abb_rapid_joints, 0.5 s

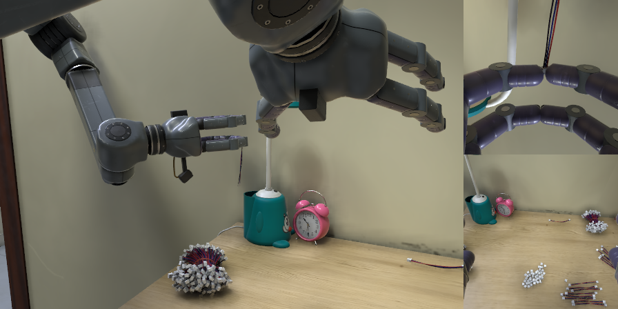R joints -14 31 25 117 87 -67 33, 612 -361 327, 65 64 -41, 73 -68 10, 151, tips 22 -87 176, 22 87 176, -22 87 176, -22 -87 176. L joints 51 38 -111 93 -50 -83 45, 661 97 236, 100 6 5, -6 99 -10, 1, tips 22 13 157, 22 -7 154, -22 -7 155, -22 8 155. Torso joints 782. Camera 337 -785 373, 31 93 -20, 95 -32 -1
T_ROB_R: MoveAbsJ [-14.2,31.4,25.2,117.1,86.7,-66.9,33.1], vmax, fine, tool0;
T_ROB_R: g_MoveTo 151.3;
T_ROB_R: Set_thumb [22.1,-87.4,176.0];
T_ROB_R: Set_index [22.1,87.2,176.1];
T_ROB_R: Set_middle [-22.1,87.2,176.1];
T_ROB_R: Set_ring [-22.1,-87.2,176.1];
T_ROB_L: MoveAbsJ [51.2,38.2,-110.8,92.8,-50.3,-83.1,44.5], vmax, fine, tool0;
T_ROB_L: g_MoveTo 1.0;
T_ROB_L: Set_thumb [22.1,12.9,157.4];
T_ROB_L: Set_index [22.1,-7.3,153.7];
T_ROB_L: Set_middle [-22.1,-7.3,155.0];
T_ROB_L: Set_ring [-22.1,7.7,155.0];
Set_torso [782.3];

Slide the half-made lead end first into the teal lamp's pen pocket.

T_ROB_L: g_MoveTo 0.0;
T_ROB_L: Set_thumb [22.1,7.8,154.1];
T_ROB_L: Set_index [22.1,-4.8,153.2];
T_ROB_L: Set_middle [-22.1,-2.7,152.8];
T_ROB_L: Set_ring [-22.1,3.1,152.8];
